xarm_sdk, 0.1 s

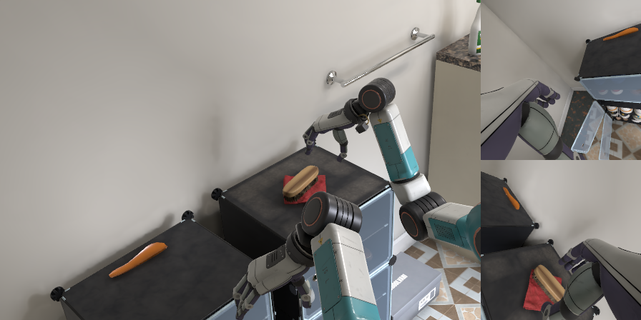R 403 -632 171, 13 -6 -99, 94 -32 14, 68, tips 15 6 122, 21 89 122, 4 89 123, -13 90 120, -27 89 104. L 519 -32 248, 0 0 -100, -100 0 0, 93, tips 15 10 122, 21 -103 119, 4 -105 123, -13 -106 119, -28 -102 98. Camera 445 761 1057, 11 -84 -54, -99 -6 -10
right.set_servo_cartesian([403.5, -631.8, 171.3, 171.7, 0.5, 70.9])
right.set_gripper_position(624)
right.move_thumb(15.2, 5.9, 121.9)
right.move_index(21.4, 89.3, 122.5)
right.move_middle(3.7, 89.2, 123.1)
right.move_ring(-12.9, 89.8, 119.8)
right.move_little(-27.4, 89.4, 104.1)
left.set_servo_cartesian([519.4, -32.3, 248.4, 179.9, 0.0, -89.9])
left.set_gripper_position(850)
left.move_thumb(15.0, 9.7, 122.0)
left.move_index(21.2, -103.4, 119.0)
left.move_middle(4.0, -105.0, 122.9)
left.move_ring(-12.5, -105.6, 119.4)
left.move_little(-28.4, -101.5, 98.4)

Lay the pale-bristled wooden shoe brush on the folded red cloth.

right.set_servo_cartesian([398.7, -627.4, 173.4, 172.1, -0.1, 72.1])
right.move_thumb(15.2, 5.7, 121.9)
right.move_index(21.3, 89.5, 122.5)
right.move_middle(3.8, 89.4, 123.1)
right.move_ring(-13.0, 90.0, 119.8)
right.move_little(-27.3, 89.8, 104.6)
left.set_servo_cartesian([519.4, -32.6, 248.4, 179.9, 0.0, -90.0])
